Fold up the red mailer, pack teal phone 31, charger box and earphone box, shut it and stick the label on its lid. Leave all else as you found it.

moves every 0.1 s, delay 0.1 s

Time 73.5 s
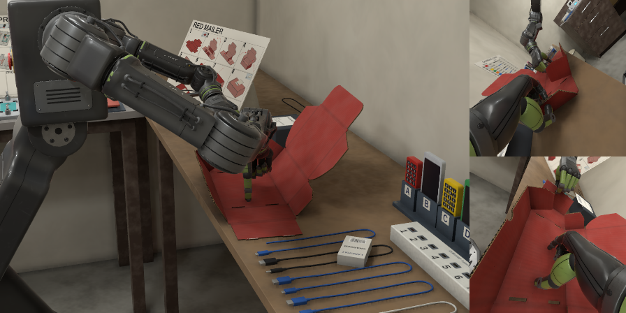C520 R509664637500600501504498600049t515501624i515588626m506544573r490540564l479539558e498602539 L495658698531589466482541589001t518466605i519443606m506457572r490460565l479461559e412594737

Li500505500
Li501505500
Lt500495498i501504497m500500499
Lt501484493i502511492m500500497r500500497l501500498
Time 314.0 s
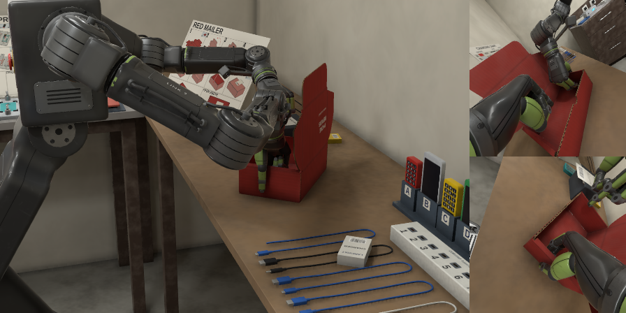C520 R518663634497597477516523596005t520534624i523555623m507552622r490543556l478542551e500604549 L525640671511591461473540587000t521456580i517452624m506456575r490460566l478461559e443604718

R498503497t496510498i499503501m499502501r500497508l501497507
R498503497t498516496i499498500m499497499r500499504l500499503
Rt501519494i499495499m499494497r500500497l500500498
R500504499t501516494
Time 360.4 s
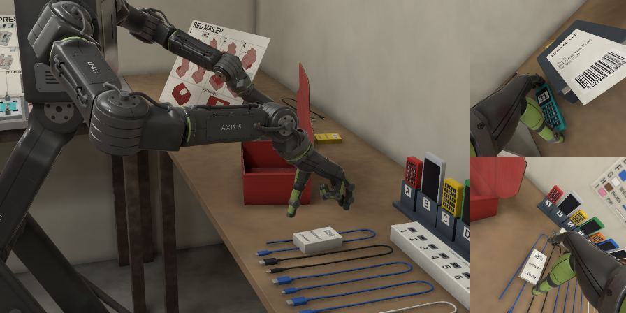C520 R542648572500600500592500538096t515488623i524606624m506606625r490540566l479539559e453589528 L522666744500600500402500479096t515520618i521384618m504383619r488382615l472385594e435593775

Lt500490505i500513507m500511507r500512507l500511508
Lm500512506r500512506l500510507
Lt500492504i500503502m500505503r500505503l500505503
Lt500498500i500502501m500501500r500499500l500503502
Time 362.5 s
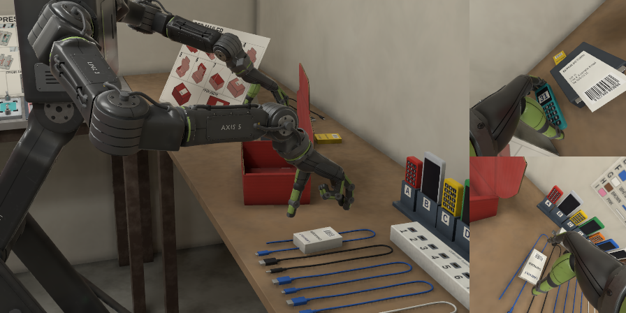C520 R542648572500600500592500538096t515488623i524606624m506606625r490540566l479539559e453589528 L522649743501600500402501479096t515514622i521389622m504390624r488391621l472399604e433587777

Lt498483503i499517505m500509501r500505501
L500498500t500465504i499524506m500513502r501506502
Lt501454503i499529506m500515502r501508502
L498497497t501453502
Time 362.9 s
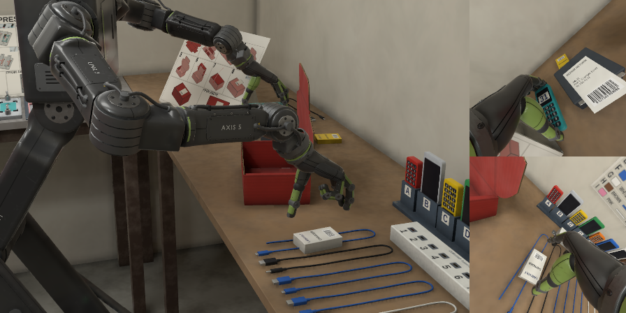C520 R542648572500600500592500538096t515488623i524606624m506606625r490540566l479539559e453589528 L522645744500600500402500479096t514515621i521392623m504392625r488392621l472399604e433585778

L491490490500501500500
L484483482500502500500m500515502
L478479473500503500500i499530506
L474480467500504500500
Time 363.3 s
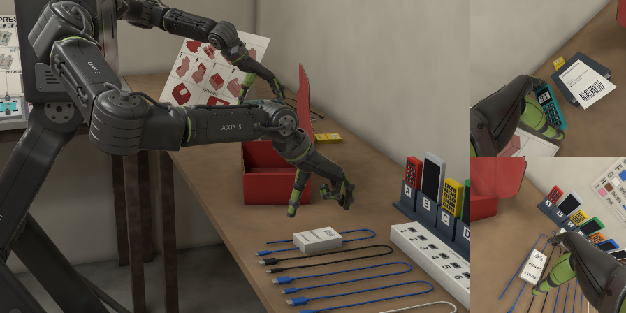C520 R542648572500600500592500538096t515488623i524606624m506606625r490540566l479539559e453589528 L519642740500600500402500481096t515514622i521391623m504392625r488392621l472399604e432583779

L474485466500504500500t499464503i499524506m500513501r500506502e502496500
L476491467500504500500t498474503i499520505m500511501r500505501
L478499469500504501500t497484503i500515505m500508501r501504501
L479506471500504501500t497491502i500512504m501506501
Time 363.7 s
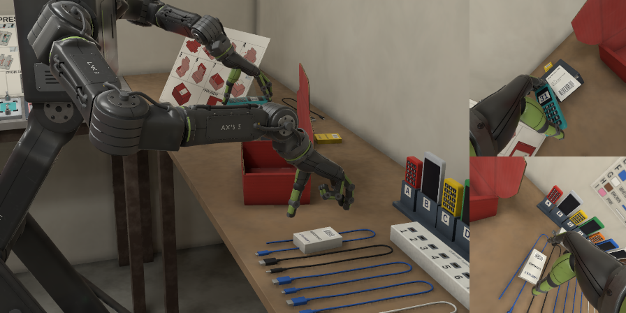C520 R542648572500600500592500538096t515488623i524606624m506606625r490540566l479539559e453589528 L508636724501600500401501487096t516514622i521390622m504391625r487391621l472399604e432582779

L480512473499504500500t497494501i500511504m501505501r501503501
L479519474499504500500t498494501i499509503
L478528475500504501500t499495501i499507502m500503500
L477533476500504500500t500496501i499506502m500502500
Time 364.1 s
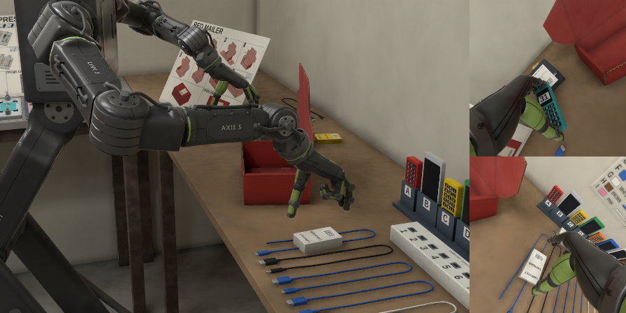C520 R542648572500600500592500538096t515488623i524606624m506606625r490540566l479539559e453589528 L499643712500600500400500493096t514516621i521391623m505392625r488392621l472399604e434588777

L475536478500504500500t501484504i499512504m500505501r500503501
L476534481500503500500t501466505i499520505m500510501r500505501
L485525489500502500500t502451502i499527505m500514501r500507502
L494516497t501451502i499528505r500508502
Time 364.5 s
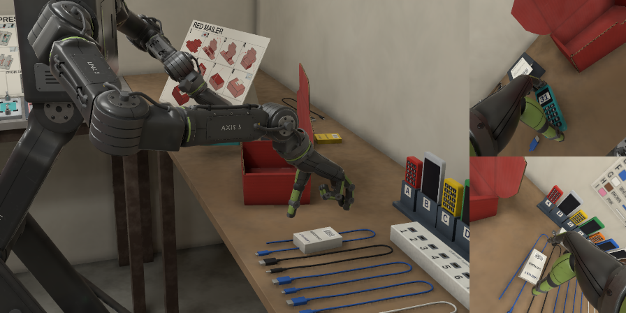C520 R542648572500600500592500538096t515488623i524606624m506606625r490540566l479539559e453589528 L490656704500600500400500497096t515516621i521392623m504393625r488393621l472399604e433598773

L499511500t500451502i499530506m500516502r501507502l500501501
L499511500t498462503i499526506m500514502r501507502
L499511500t497472504i500521506m500511502r501505501e502502499
L499509501t498483504i500513504m500507501r501503501
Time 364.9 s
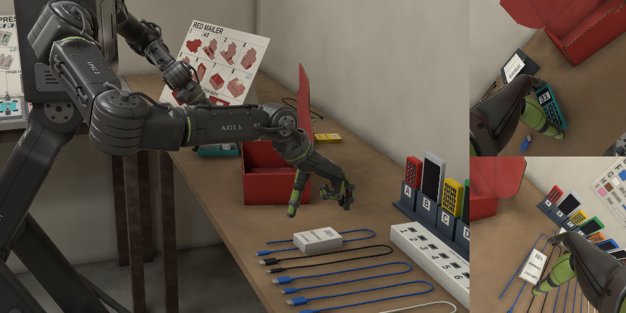C520 R542648572500600500592500538096t515488623i524606624m506606625r490540566l479539559e453589528 L489664703500600500400500498096t516515622i521391623m504392625r487392621l472400604e432601772

L500505501t500495501i500503501m500502500r500501500l500499500
Lt501500500i500498499m500498499r500498499l500498499
Lt501501500i500496498m500496498r500496498l500496497
Lt501504499i500495497m500495497r500495497
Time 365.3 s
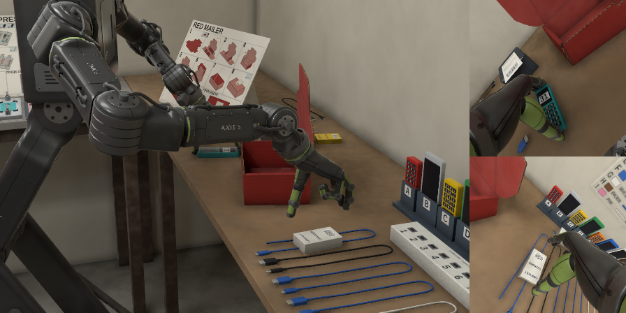C520 R542648572500600500592500538096t515488623i524606624m506606625r490540566l479539559e453589528 L489665703500600500400500498096t516516621i521390622m504391624r487391621l472399604e433601771

Lt498510494i500488492m500489493r500491494l500491494
Lt499508494i500494495m500494496r500494496
Lt499503497i500500499m500498498r500497498
Lt500499500m500502501
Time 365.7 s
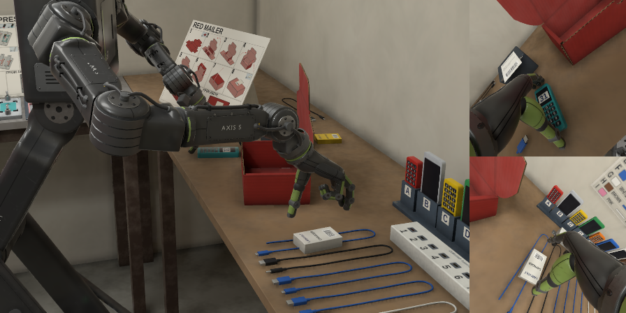C520 R542648572500600500592500538096t515488623i524606624m506606625r490540566l479539559e453589528 L489666703500600500400500498096t515526616i521381616m504382619r487383615l473392600e433602771

Lt500497501l499496497
hold
Ll499496497
hold
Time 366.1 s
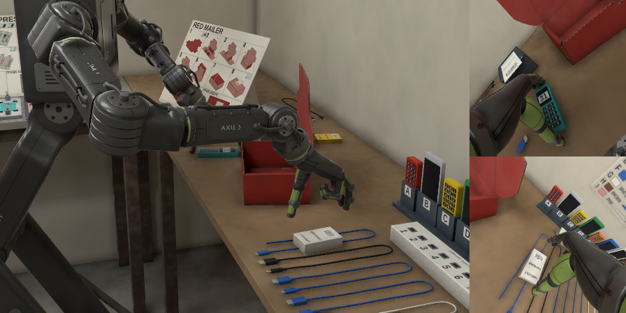C520 R542648572500600500592500538096t515488623i524606624m506606625r490540566l479539559e453589528 L489666703500600500400500498096t515523617i521384618m504384619r487383616l472389598e433602771

hold
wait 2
L499496500
L499483500
L499472501500502500500t500498501r500502502l500502501
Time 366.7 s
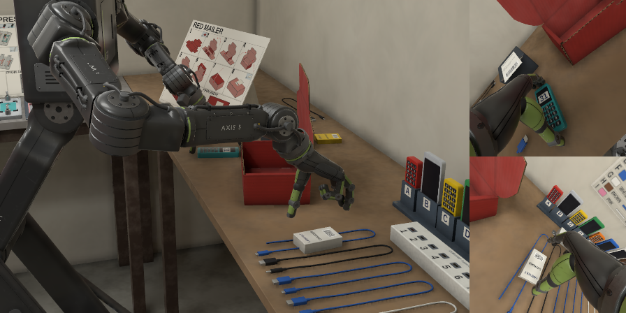C520 R542648572500600500592500538096t515488623i524606624m506606625r490540566l479539559e453589528 L489665703500600500400500498096t515522617i521384618m504384619r487383616l472387596e433601771

L498478502500508500500t500491504i500504502m500503501
L497489501500515500500t500496503i500504503m500504503r500504503l500503502
L497494502500519500500t500498501
L498495502500520500500t500493501i500503501m500502500r500504502l500503503
